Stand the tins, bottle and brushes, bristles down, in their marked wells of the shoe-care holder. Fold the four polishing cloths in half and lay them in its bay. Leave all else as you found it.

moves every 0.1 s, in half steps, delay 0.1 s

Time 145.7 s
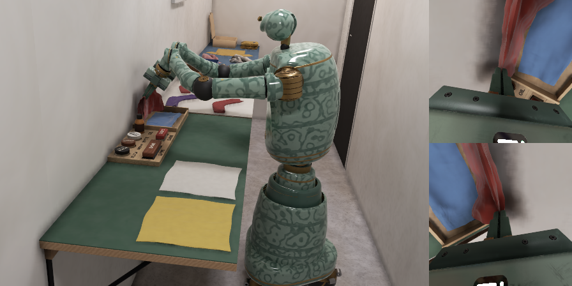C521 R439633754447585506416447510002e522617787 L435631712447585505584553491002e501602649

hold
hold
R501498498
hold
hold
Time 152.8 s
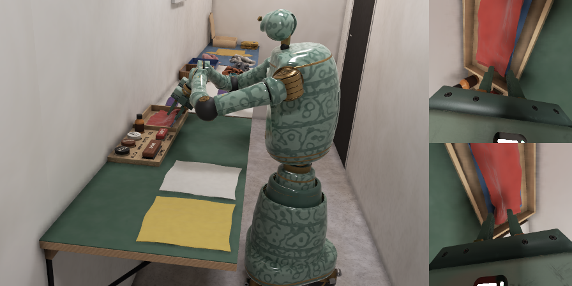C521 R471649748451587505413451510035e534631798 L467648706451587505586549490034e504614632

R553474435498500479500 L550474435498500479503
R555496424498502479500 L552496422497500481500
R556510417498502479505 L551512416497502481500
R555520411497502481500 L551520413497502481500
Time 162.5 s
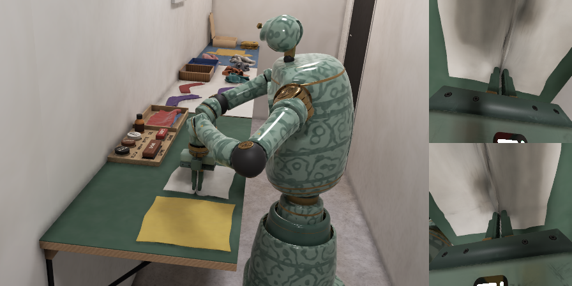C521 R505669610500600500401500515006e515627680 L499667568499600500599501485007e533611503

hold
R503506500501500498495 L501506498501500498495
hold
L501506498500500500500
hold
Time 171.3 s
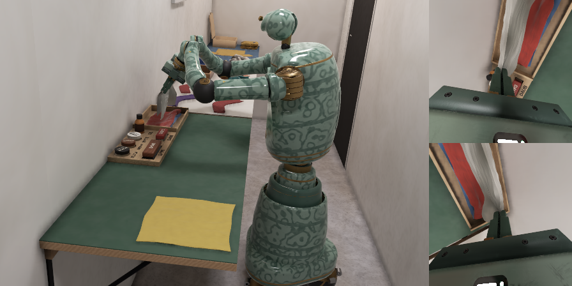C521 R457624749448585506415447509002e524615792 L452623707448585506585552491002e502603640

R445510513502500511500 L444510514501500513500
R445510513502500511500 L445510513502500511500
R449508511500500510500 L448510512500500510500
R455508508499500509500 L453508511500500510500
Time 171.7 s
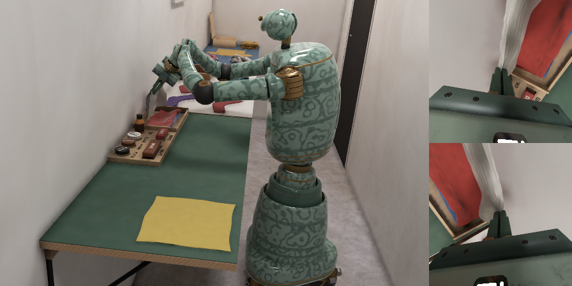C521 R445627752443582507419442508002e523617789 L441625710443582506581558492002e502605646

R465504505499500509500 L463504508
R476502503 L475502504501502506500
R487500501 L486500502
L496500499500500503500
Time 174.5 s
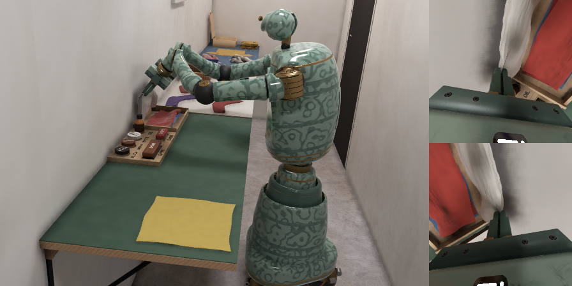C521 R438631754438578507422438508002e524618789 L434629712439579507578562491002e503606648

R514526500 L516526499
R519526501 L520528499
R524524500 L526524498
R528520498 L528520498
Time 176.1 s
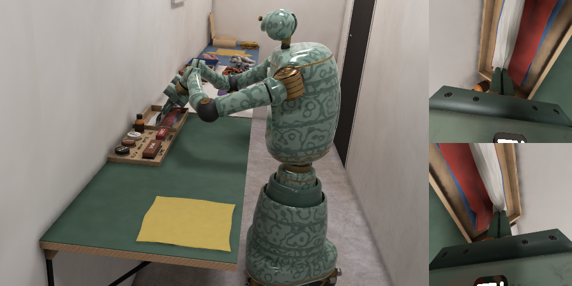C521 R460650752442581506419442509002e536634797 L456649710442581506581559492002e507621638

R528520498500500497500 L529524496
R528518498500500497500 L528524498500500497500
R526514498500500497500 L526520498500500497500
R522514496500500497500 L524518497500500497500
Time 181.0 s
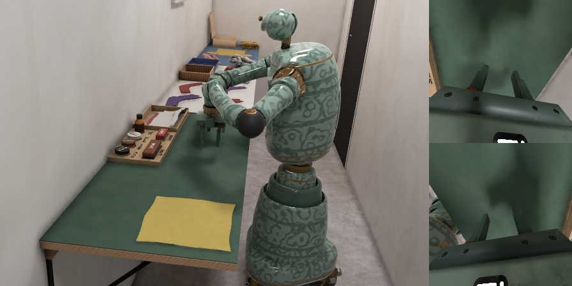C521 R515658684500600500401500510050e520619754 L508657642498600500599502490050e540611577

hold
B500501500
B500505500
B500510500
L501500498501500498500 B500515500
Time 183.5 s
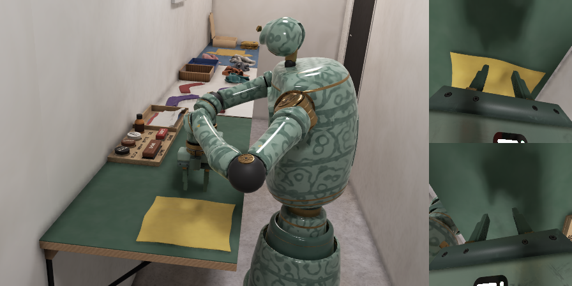C521 R504658583500600500400500510050e508619650 L497657540499600500600501490050e529611473

B500551500
B500548501
B500545501
B500542500
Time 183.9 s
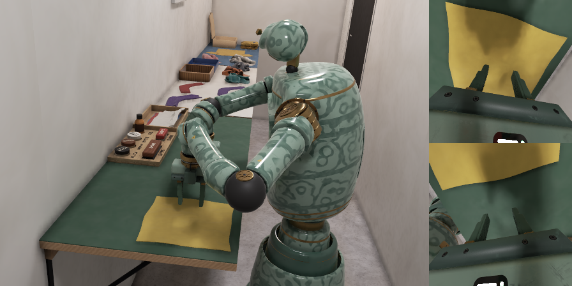C521 R502658561500600500400500509050e506619629 L495657519499600500600501490050e528611452

B500537500
B500533500
B500528501
B500524500
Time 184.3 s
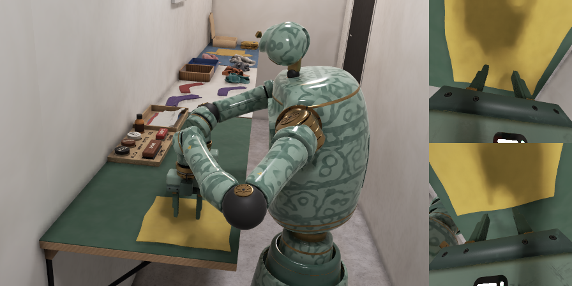C521 R500658546500600500400500509050e504619615 L493657504499600500600501490050e526611438

B500519500
B500513500
B500507500
hold
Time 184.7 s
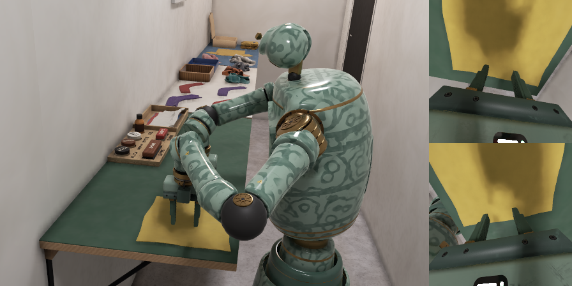C521 R499658538500600500400500509050e503619609 L493657496499600500600501491050e525611432

hold
hold
hold
R500508500 L500508500
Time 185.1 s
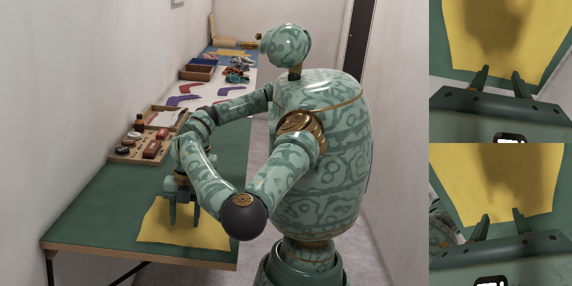C521 R499658539500600500400500509050e503619609 L493657496499600500600501490050e525611432

R497518500 L497518500
R494528501 L494528501
R494532501 L494534501
R497530500 L494530501
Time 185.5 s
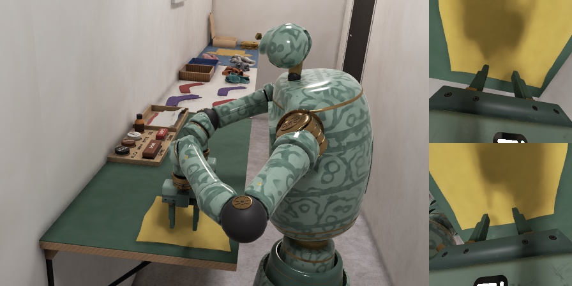C521 R499663539500600500400500509050e505623609 L492661496499600500600501490050e526613432

R500522500 L497524500
R500514500 L500516500
R500510500 L500510500
hold
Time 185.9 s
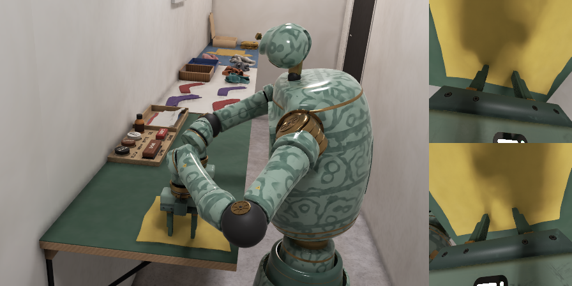C521 R498667539500600500400500509050e506626609 L491666496499600500600501491050e526615433

hold
hold
R502500501 L503500500
R500504500 L503504500
R500506500 L502506501
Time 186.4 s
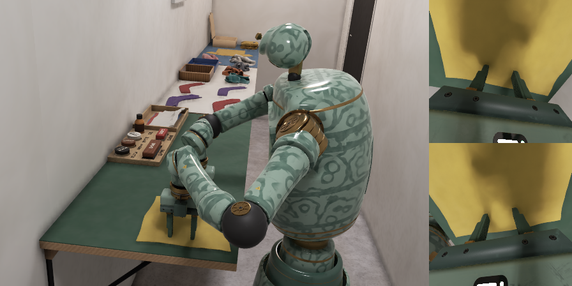C521 R498668539500600500400500509050e507627609 L491667496499600500600501491050e526616433

R502506501 L500506500
R502506501
R502508501
hold
R502506501
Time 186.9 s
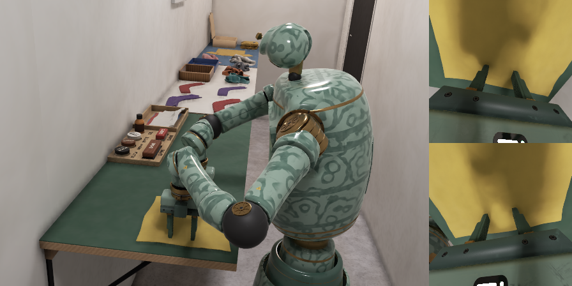C521 R498669539500600500400500509050e507627609 L491667496499600500600501491050e526616433

hold
hold
R502506501500500500493 L500506500500500500493
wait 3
R500506500500500500493 L502504501500500500493
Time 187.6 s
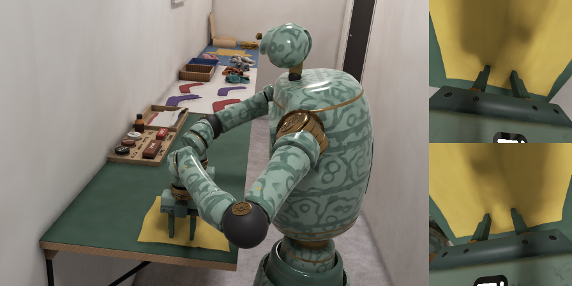C521 R498669539500600500400500509044e507627609 L491667496499600500600501491044e526616433

hold
L500506500
hold
R500506500500500500493 L500506500500500500493
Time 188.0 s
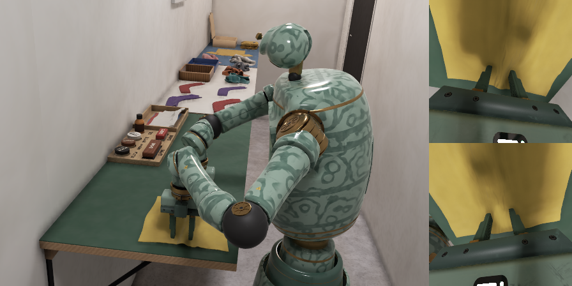C521 R498669539500600500400500509037e507627609 L491667496499600500600501490037e526616433

hold
hold
hold
R499506502500500500493 L499506502501500498493
hold
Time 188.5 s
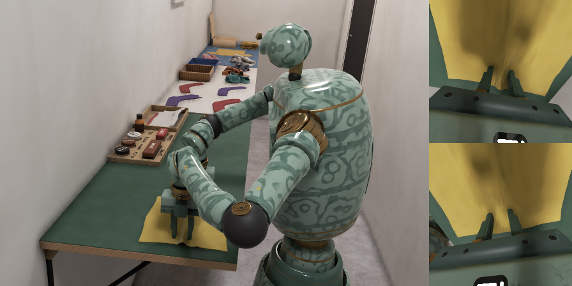C521 R498669539500600500400501509025e507627609 L491667496499600500600501490025e526616433

hold
R500500500 L500500500
hold
hold
hold
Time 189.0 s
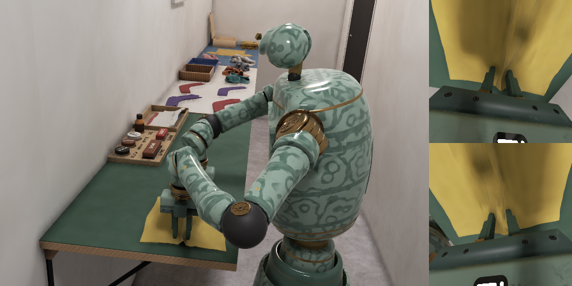C521 R498669539501600500400501510024e507627609 L491667496500600500600500490024e526616433

hold
hold
R500502500 L500502500
R500504500 L500504500
R500506500
L500506500
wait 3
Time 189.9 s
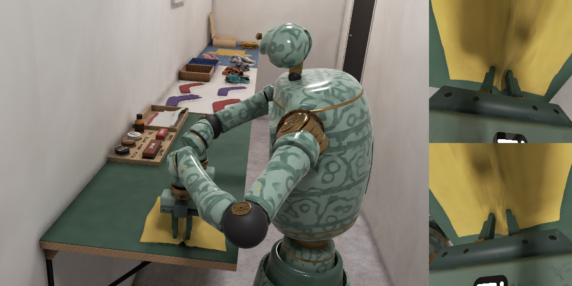C521 R498669539500600500400500510024e507627609 L491667496499600500600501490024e526616433

R500506500500500500493 L500506500500500500493
hold
hold
hold
R500506500500500500493 L500506500501500498493
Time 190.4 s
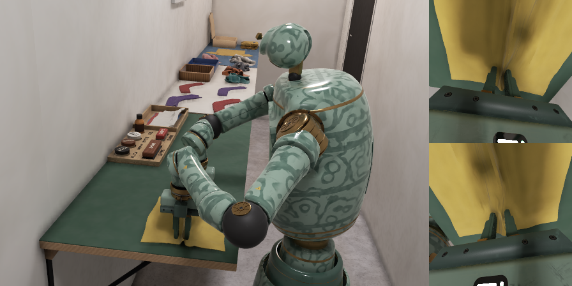C521 R498669538500600499400500509018e507627609 L491667496499600500600501490018e526616433

hold
R500506500500500500496 L500506500500500500496
hold
R499506502500500500495
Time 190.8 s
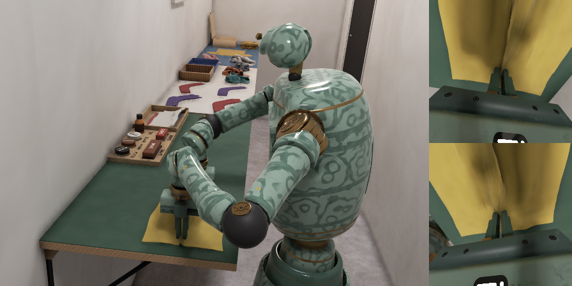C521 R498669538500600499400500509007e507627609 L491667497499600500600501490006e526616433

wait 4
R499508502
hold
R499506502
hold
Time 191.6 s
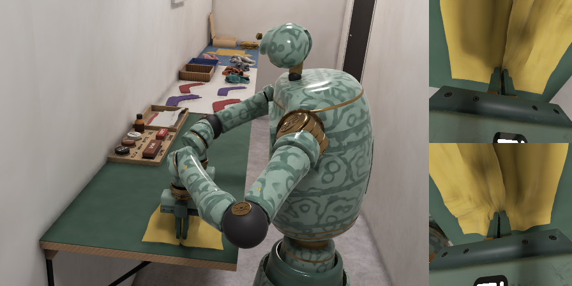C521 R498669538500600499400500509002e507627609 L491667497499600500600501490006e526616433

hold
hold
hold
R499508502
hold
R499506502
hold
hold
hold
hold
R499508502
hold
hold
R499506502
hold
hold
hold
hold
R499508502
hold
R499506502
hold
hold
hold
R499508502
hold
hold
R499506502 L500508500
hold
L500506500
hold
R499508502
hold
R499506502
hold
hold
hold
R499508502
hold
hold
R499506502
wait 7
L500500500
hold
L498500499500500500495
hold
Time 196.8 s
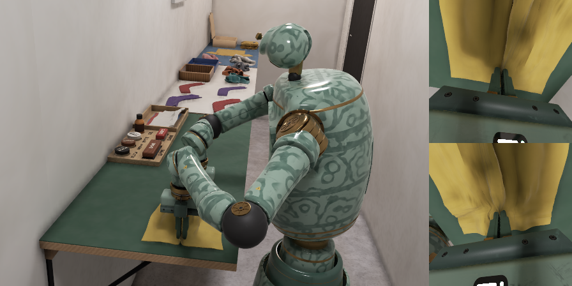C521 R498669538500600499400501509002e507627609 L491667497499600500600501490005e526616433

L500500500500500500506
hold
hold
hold
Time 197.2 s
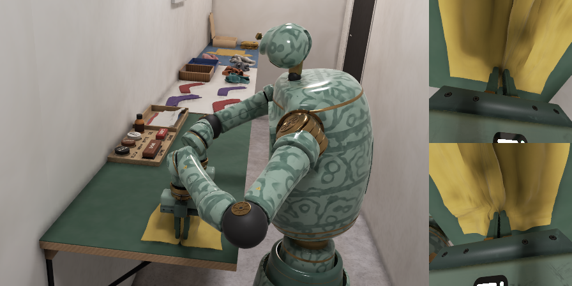C521 R498669538500600499400501509002e507627609 L491667497499600500600501490011e526616433

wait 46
L500500500500500500495
L500500500500500500495
hold
hold
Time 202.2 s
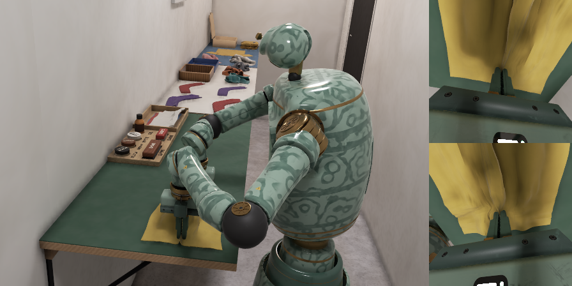C521 R498669538500600499400501509002e507627609 L491667496499600500600501490003e526616433

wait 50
R499500502 L500496500
R500490500500502500500 L500490500500502500500
R500478500500504500500 L500478500500504500500
R503466500502506501500 L502468501498504499500
R503458500502506501500 L502458501498506499500
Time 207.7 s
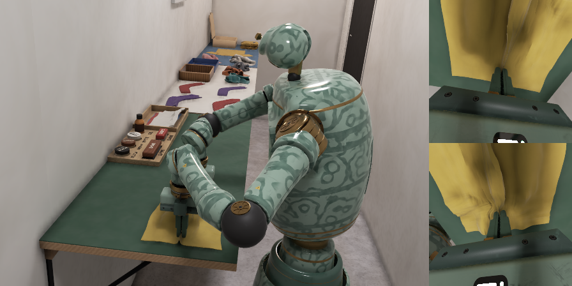C521 R498666538500600499401500511002e505623609 L491664497499600500599501489003e525614433

R501456498501506498500 L500456503500506500500
R498452499501508498500 L499454502500506500500
R500452500e488462496 L500454500500506497500
R499450502500504500500e490462498 L500452503
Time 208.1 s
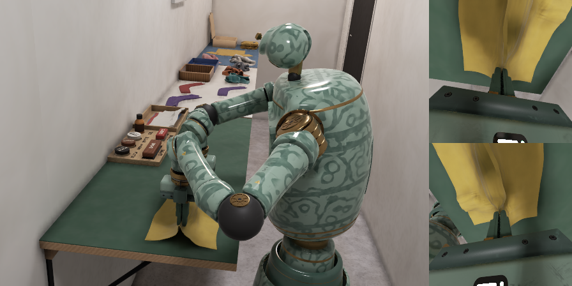C521 R498656538500600500401500516002e502614608 L491654497500600500599500484003e523609433

R498450503e490460500 L499450504500500500500
R497446505500498500500e490454500 L499446504500498500500
R497444505e492454501 L499444504500496500500
R494446505500496500500e492454501 L499444504500496500500
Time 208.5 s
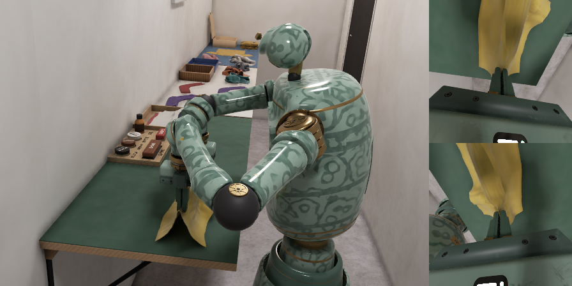C521 R497645539500600500401500516002e500605609 L491643498500600500599500484003e520603433

R494446505502496501500e494454501 L499446504500496500500
R494444505502496501500 L498446506500496500500
R494444505500496500500 L500444507500496500500
R495450507 L501450506
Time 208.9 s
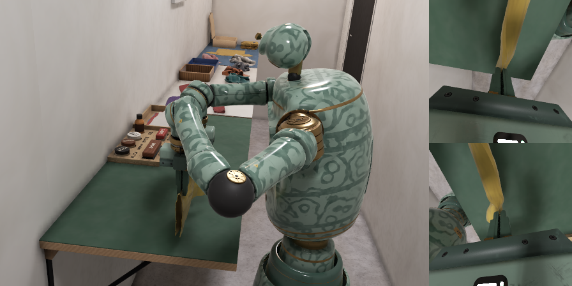C521 R496633540500600501401500513002e499595609 L490631499500600500599500487003e517596435

R497456505500498500500 L499456504498498499500
R498466503500498500500 L498466503500496500500e495468504
R498474503500498500500 L499474502e500474500
R499486502 L500486500
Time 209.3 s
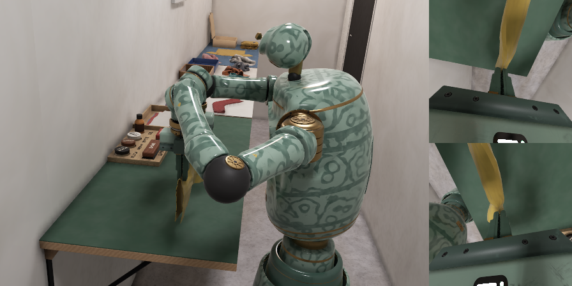C521 R495625541500600500401500512002e499588610 L490623499500600500599500489003e516590435

hold
hold
L502498501
hold
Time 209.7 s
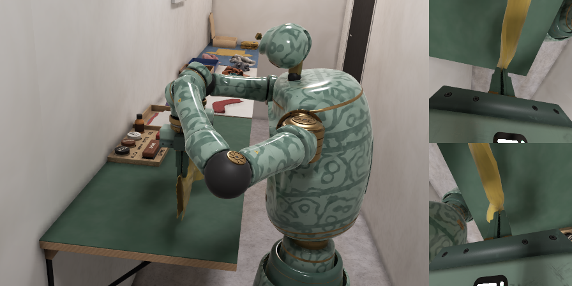C521 R494624541500600500401500511002e499588610 L490622499500600500599500489003e516590435

hold
hold
hold
hold
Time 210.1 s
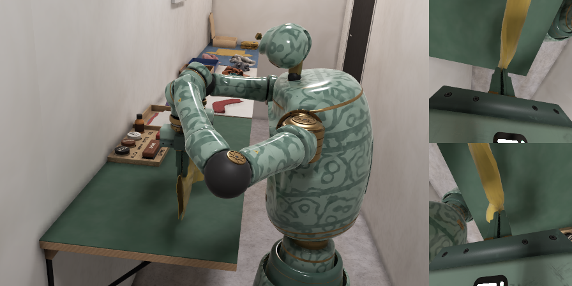C521 R495624541500600500401500511002e499588610 L490622500500600500599500489003e516590436

hold
hold
hold
hold
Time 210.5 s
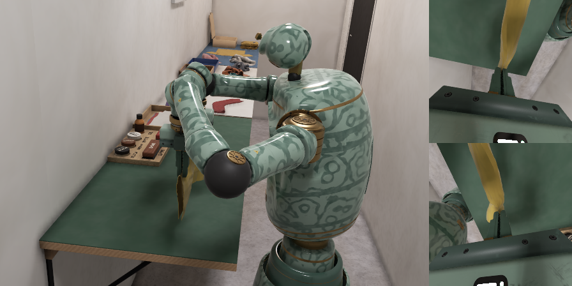C521 R495624541500600500401500511002e499588610 L490622500500600500599500489003e516590436

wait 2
B500497500
B500490500
R500498503 B500482500
B500474500
B500467500
